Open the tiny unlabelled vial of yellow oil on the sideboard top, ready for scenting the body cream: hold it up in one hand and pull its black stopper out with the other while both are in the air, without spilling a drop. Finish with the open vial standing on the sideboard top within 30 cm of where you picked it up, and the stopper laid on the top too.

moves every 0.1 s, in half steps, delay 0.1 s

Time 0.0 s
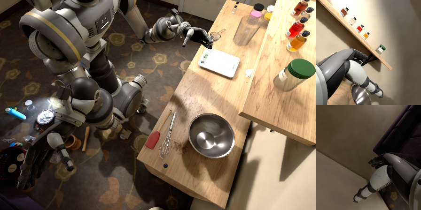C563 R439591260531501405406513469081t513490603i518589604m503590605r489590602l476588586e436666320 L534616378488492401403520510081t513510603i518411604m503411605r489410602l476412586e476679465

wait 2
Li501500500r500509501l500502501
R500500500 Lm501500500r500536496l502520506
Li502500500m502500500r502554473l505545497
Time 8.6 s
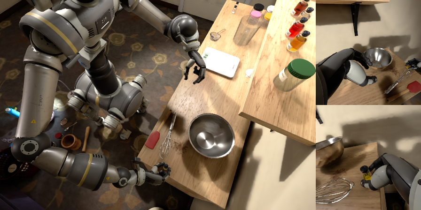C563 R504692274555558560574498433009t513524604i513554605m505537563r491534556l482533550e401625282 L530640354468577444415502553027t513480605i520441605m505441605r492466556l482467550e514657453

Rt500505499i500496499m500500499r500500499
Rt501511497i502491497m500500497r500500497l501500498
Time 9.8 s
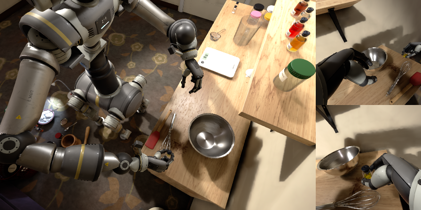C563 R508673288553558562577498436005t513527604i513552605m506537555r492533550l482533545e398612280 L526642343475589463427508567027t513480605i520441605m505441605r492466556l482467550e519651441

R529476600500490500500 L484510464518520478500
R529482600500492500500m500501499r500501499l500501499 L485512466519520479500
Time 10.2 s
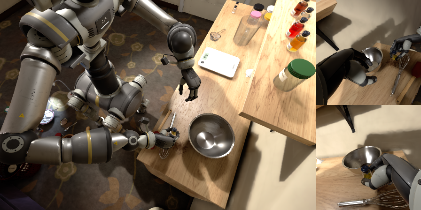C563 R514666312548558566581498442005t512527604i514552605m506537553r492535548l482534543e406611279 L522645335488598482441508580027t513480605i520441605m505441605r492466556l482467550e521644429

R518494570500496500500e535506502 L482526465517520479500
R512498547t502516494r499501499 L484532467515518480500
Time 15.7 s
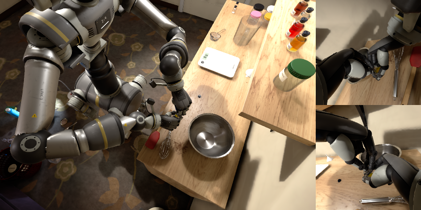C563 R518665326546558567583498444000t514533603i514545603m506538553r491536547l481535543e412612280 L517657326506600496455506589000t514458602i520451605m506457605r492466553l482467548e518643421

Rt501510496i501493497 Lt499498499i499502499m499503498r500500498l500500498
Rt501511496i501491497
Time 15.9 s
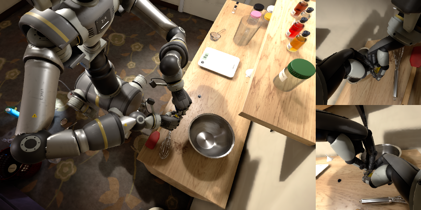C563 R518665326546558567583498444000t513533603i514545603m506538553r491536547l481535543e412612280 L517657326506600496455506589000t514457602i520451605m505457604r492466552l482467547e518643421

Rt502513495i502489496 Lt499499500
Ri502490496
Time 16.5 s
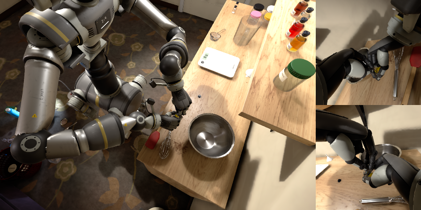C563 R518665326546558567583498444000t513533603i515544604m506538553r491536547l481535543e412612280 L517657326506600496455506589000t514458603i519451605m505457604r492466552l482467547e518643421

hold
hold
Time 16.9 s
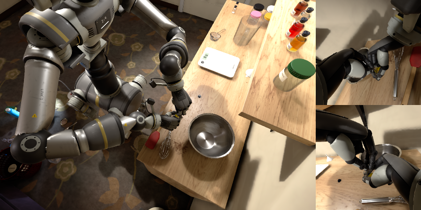C563 R518665326546558567583498444000t513533603i515544604m506538553r491536547l481535543e412612280 L517657326506600496455506589000t514458603i519451605m505457604r492466552l482467547e518643421

hold
hold
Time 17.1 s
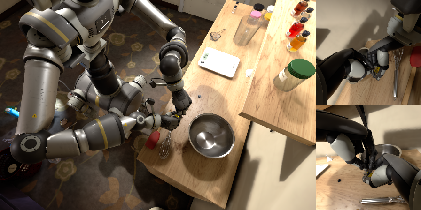C563 R518665326546558567583498444000t513533603i515544604m506538553r491536547l481535543e412612280 L517657326506600496455506589000t514458603i519451605m505457604r492466552l482467547e518643421

hold
hold
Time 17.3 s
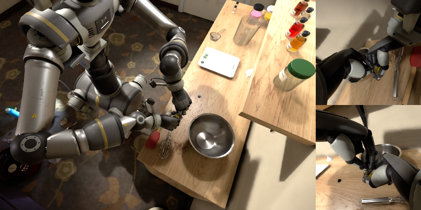C563 R518665326546558567583498444000t513533603i515544604m506538553r491536547l481535543e412612280 L517657326506600496455506589000t514458603i519451605m505457604r492466552l482467547e518643421

hold
L500498500
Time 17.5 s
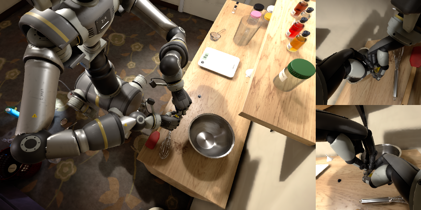C563 R518665326546558567583498444000t513533603i515544604m506538553r491536547l481535543e412612280 L517657326506600496455506589000t514458603i519451605m505457604r492466552l482467547e518643421

L500496500
Rt503513495
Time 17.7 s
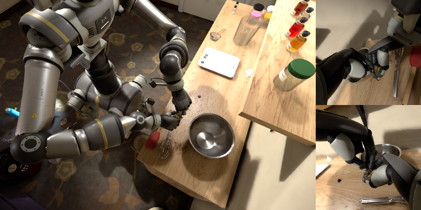C563 R518665326546558567583498444000t513533603i515544604m506538553r491536547l481535543e412612280 L517657326506600497455506589000t514458603i519451605m505457604r492466552l482467547e518643421

Rt503508497i500495498l500500499
hold
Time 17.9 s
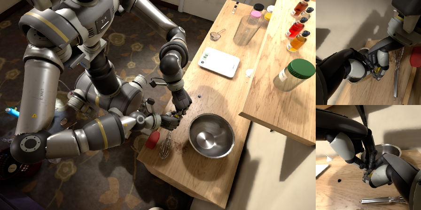C563 R518665326546558567583498444000t514533603i515544604m506538553r491536547l481535543e412612280 L517657326506600497455506589000t514458603i519451605m505457604r492466552l482467547e518643421

hold
Rl501500500 L499498498
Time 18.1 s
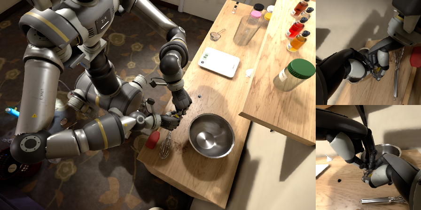C563 R518665326546558567583498444000t515533603i514545604m506538553r491536547l481535542e412612280 L517657326506600497455506589000t514458603i519451605m505457604r492466552l482467547e518643421

L499494498
hold
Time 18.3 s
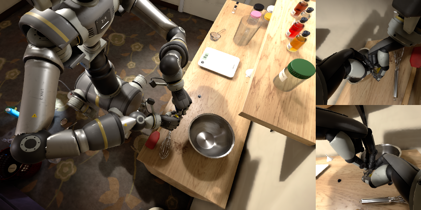C563 R518665326546558567583498444000t515533603i514545604m506538553r491536547l482535542e412612280 L517656325506600497455506589000t514458603i519451604m505457604r492466552l482467547e518643420

hold
Rt500507498i501493498 Lt499497498
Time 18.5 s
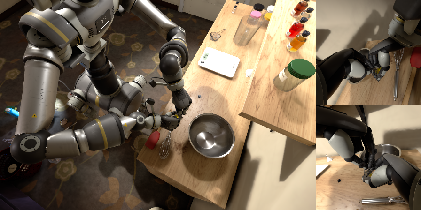C563 R518665326546558567583498444000t515533603i514545604m506538553r491536547l482535542e412612280 L517656326506600497455506589000t514458603i519451604m505457604r492466552l482467547e519643420

Lt499495498i500503499m500503499
L500498500l500500499
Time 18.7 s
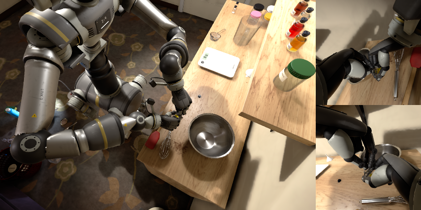C563 R518665326546558567583498444000t515533603i514545604m506538553r491536547l482535542e412612280 L517656325506600497455506589000t514458603i519451605m505458604r492466552l482467547e519643420

Rt500505498i501495498m500500499 L501490502t499501500i500501500m500498500l501500500
Rt500504499i501497499 L503480503t499513502i500494501m500489501r500500502l500500501
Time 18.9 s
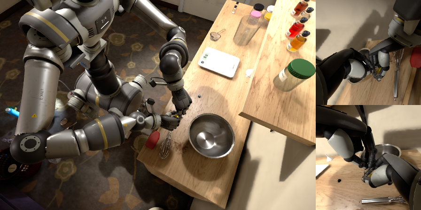C563 R518665326546558567583498444000t515533603i514545604m506538553r491536547l482535542e412612280 L517655326506600497455506589000t514458603i520451605m505457604r492466552l482467547e519642420

Rm499500500 L509474511t499521502i500490501m500484501l500500502e515482506
R499500498i500497499m500500501l500500501 L518472519t498520501m500486501l500500502
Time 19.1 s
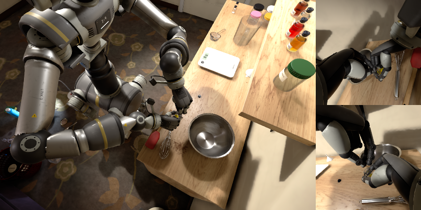C563 R518665326546558567583498444000t515532603i514545604m505538552r491536547l482535542e412612280 L518652326506600496455506589008t513468604i520446605m505449605r492466553l482467548e520641421

R492500491502498499500r500500501 L531478532500498500500t499513500r500500502
R485500481503498497500 L538486541500496500500l500500501
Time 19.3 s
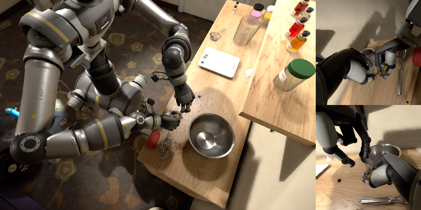C563 R517665326546558567583498444000t515532603i514545604m505538553r491536547l481535543e412612279 L520650329506600496455506589022t513477604i520442606m505443605r492466554l482467549e521640422

R478500469506500498500 L544498549500492500500l500500501
R472500461509498495500 L547506552500490500500
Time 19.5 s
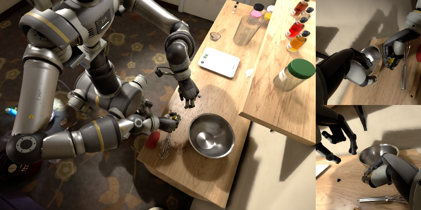C563 R515665322547556568583498445000t515532603i514546604m506538553r491536548l481535543e407613279 L526649335506600497452506588027t512480604i520441606m505441605r492466555l482467550e523639429

R465504453512498493500 L548514554500490503500
R462504449514498492500 L547520552500488503500
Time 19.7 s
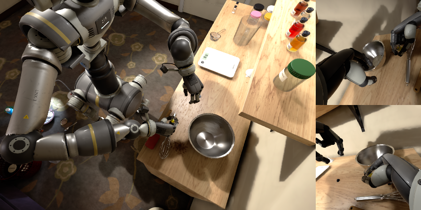C563 R511665317547552571584498445000t515532603i514546604m506538553r491536548l481535543e401614280 L531651341506600497449506586027t512481604i520441606m505441605r492466555l482467550e524640435

R459506449515496490500 L547526549500488500500
R459508446515496490500 L546530551500486500500
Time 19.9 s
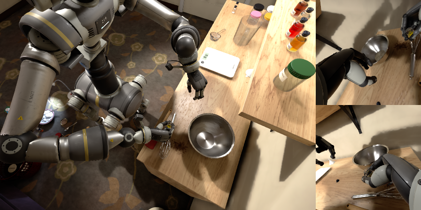C563 R507666312548546575585498447000t515532603i514546604m506538553r491536548l481535543e395617281 L536654346506600497445506583027t512481604i520441606m505441605r492466555l482467550e524642440

R459510446517498489500 L544534549500486503500
R459510446516498487500t499504499i501495498 L542540546500486503500
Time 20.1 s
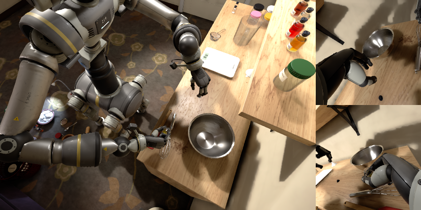C563 R502666306549540578585498447000t515532603i514546604m506538553r491536548l481535543e390620282 L541657352505600497440505580027t512481604i520441606m505441605r492466555l482467550e524643446

R459514446516496487500 L539544543498486501500
R460518447515496490500 L538546541498486501500e492510545
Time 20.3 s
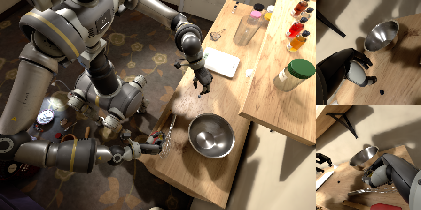C563 R498668300549533580586497448000t514532604i514545604m506538553r491536548l481535543e387621283 L545662356505600497436506577027t512481604i520441606m505441605r492466555l482467550e523645451

R462522449515498490500 L534552537500488500500e490510539
R464526452514498492500 L529556533501488502500e487514531
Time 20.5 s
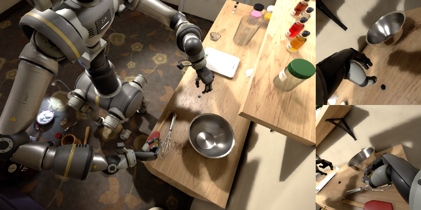C563 R493670294550527583586497449000t513532604i514545604m506538553r491536548l481535543e386622284 L549667361505600497433506574027t512481604i520441606m505441605r492466555l482467550e522646455

R468534457511498494500 L523556525500490503500
R472538461506498495500 L518552519498492501500
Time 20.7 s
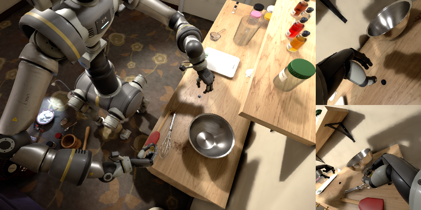C563 R490672291550523584586497450000t513532604i514545604m506538553r491536548l481535543e386623284 L551672363504600497430505571027t512481604i520441606m505441605r492466555l482467550e521647457

R477538472 L512544511500494500500
R485536481i500497499 L505536506500496500500
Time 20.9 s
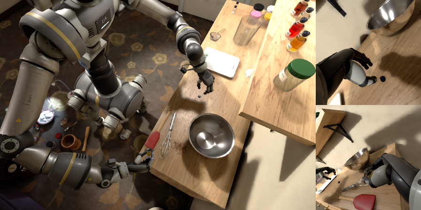C563 R487677286549520585587497450000t513532604i514545604m506538553r491536548l481535543e387626285 L553678365503600497428505569027t512481604i520441606m505441605r492466555l482467550e519650459

R492530491 L501528502500498500500
R498522494 L501520502500498500500
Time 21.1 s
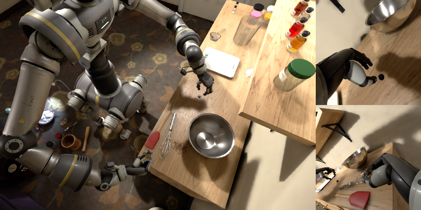C563 R486680285549520585587497450000t513532604i514545604m506538553r491536548l481535543e388628285 L553682365503600497427505569027t512481604i520441606m505441605r492466555l482467550e518651460

R500510497
R500504500
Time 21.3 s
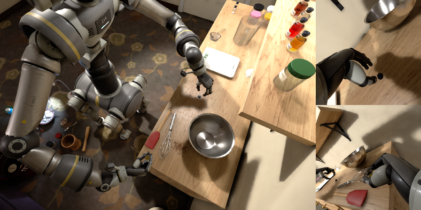C563 R486682285549520585587497450000t513532604i514545604m506538553r491536548l481535543e389629285 L553683365503600497427505568027t512481604i520441606m505441605r492466555l482467550e517651460

L500500500
hold
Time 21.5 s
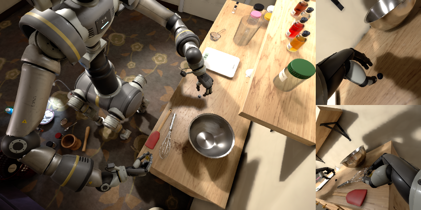C563 R486682285549520585587497450000t513532604i514545604m506538553r491536548l481535543e389629285 L553683365503600497427505568027t512481604i520441606m505441605r492466555l482467550e517651460

L500504500
L498516501
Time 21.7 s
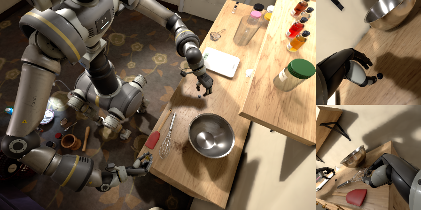C563 R486682285549521585587497450000t513532604i514545604m506538553r491536548l481535543e389629285 L553683365503600497427505568027t512481604i520441606m505441605r492466555l482467550e517651460

L498528501
L498536501
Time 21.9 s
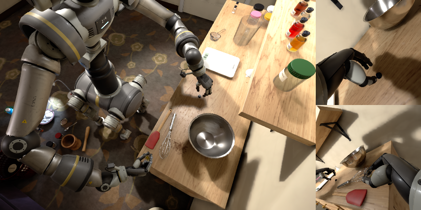C563 R486682285549521584587497450000t513532604i514545604m506538553r491536548l481535543e389629285 L553686366503600497427504568027t512481604i520441606m505441605r492466555l482467550e516653460

L498538501
L498532501
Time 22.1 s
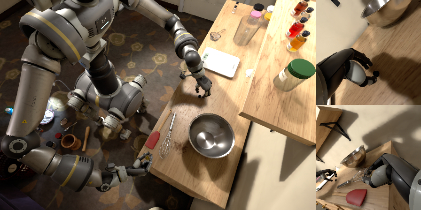C563 R486682285549521584587497450000t513532604i514545604m506538553r491536548l481535543e389629285 L553690366503600497427505568027t512481604i520441606m505441605r492466555l482467550e515654460

L498520501
hold
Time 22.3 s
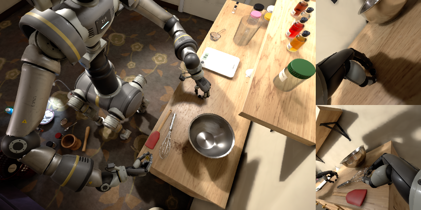C563 R486682285549521584587497450000t513532604i514545604m506538553r491536548l481535543e389629285 L553692366503600497427505568027t512481604i520441606m505441605r492466555l482467550e515655460

L498506501
hold
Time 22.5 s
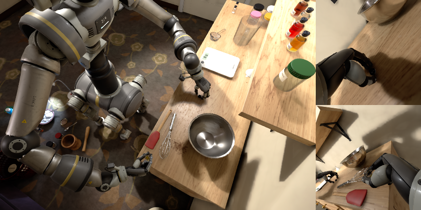C563 R486682285549521584587497450000t513532604i514545604m506538553r491536548l481535543e389629285 L553692366503600497427505568027t512480604i520441606m505441605r492466555l482467550e514655460

L500506500
Lt501499501i500503500m500502500
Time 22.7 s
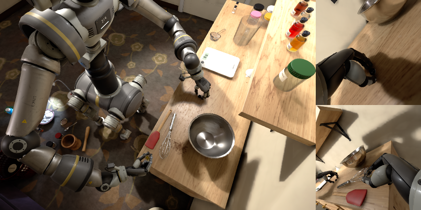C563 R486682285549521584587497450000t513532604i514545604m506538553r491536548l481535543e389629285 L553692366503600497427505568027t512480604i520441606m505441605r492466555l482467550e514655460

L500502500t500496501i500507500m500505500
L500500500t500496500
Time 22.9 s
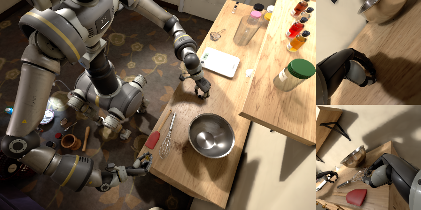C563 R486682285549521584587497450000t513532604i514545604m506538553r491536548l481535543e389629285 L553692366503600497427505568024t512480605i520444606m505443605r492466555l482467550e514655460

Lt500494500i500507500m500505500
Lt501493500i500507500m500505500
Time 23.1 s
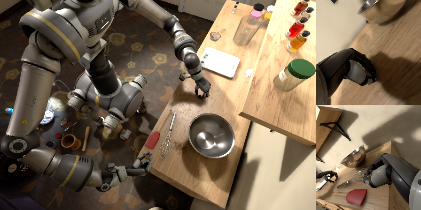C563 R486682285549521584587497450000t513532604i514545604m506538553r491536548l481535543e389629285 L553692366503600497427504568018t512478605i520448606m505446605r492466555l482467550e515655460

Li500507500m500505500
Rt501505498 Lt500494500i500507500m500505500
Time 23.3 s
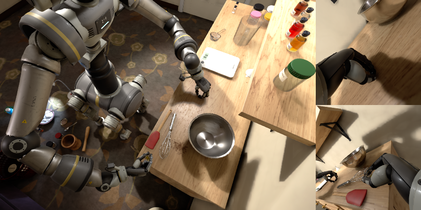C563 R486682285549521584587497450000t513532604i514545604m506538553r491536548l481535543e389629285 L553692366503600497427505568011t513474605i520452606m505449605r492466555l482467550e515655460

Lt500493499i500507499m500505500
Lt500498499i499503499m500505500
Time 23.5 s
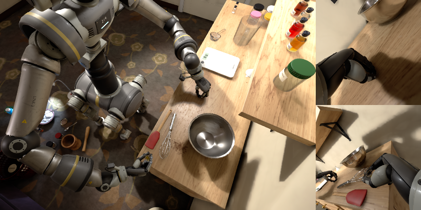C563 R486682285549521584587497450000t514532603i514545604m506538553r491536548l481535543e389629285 L553692366503600497427505568008t512473605i521454607m505452606r492466555l482467550e515655460

Rt501505499i501496499 Lt500496499i499503499m500501500
Rt501507498i501494498r500500499 Lt501491498i498506498m500502498r500500499l500500499
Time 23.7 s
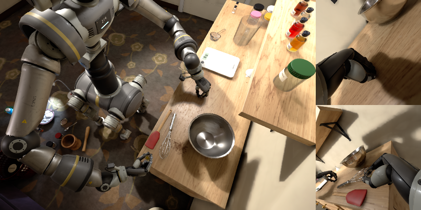C563 R486682285549521584587497450000t514533603i514545604m506538553r491536548l481535543e389629285 L553692366503600497427505568008t512474605i521454606m505453606r492466555l482467550e514655460

Rt501509497i502492497 Lt501489497i499507498m500502498r500500497l500500498
Rt500504499i500496499m500500499 Lm500503498
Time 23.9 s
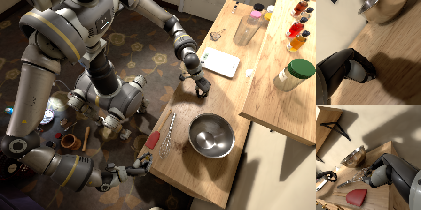C563 R486682285549521584587497450000t514533603i514545604m506538553r491536547l481535543e389629285 L553692366503600497427505568007t512472605i521455606m505452606r492466554l482467549e514655460

Rt500505498i500495498 L500500500m500504498l501500498
Rt500507498i500493497 L500492500t502491498r500500498l501499498
